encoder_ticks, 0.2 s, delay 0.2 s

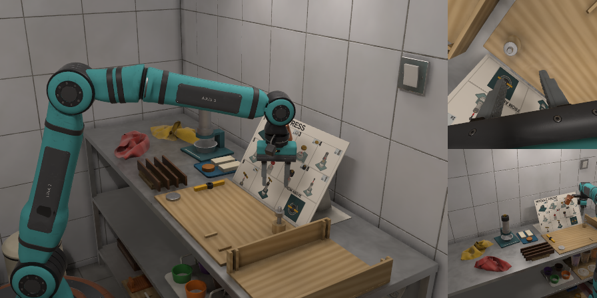R joints 16 12 90 0 78 -82, 748 -198 160, 0 1 -100, -91 41 0, 52. Camera 170 -1348 767, 32 87 -37, 94 -34 0
2233,2182,3070,2054,2937,1116,52

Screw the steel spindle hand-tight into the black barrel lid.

2266,2201,3081,2048,2909,970,52
